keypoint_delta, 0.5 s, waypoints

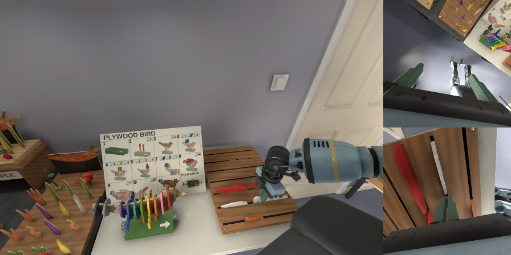R 288 568 374, 1 100 0, 15 0 -99, 6. L -401 139 11, 0 100 0, 88 0 48, 110. Base. Head -28 32. Camera 599, 0 53 85, 100 0 0

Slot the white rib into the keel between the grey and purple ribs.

R500484500501501494499501505 L500500500 B500500500
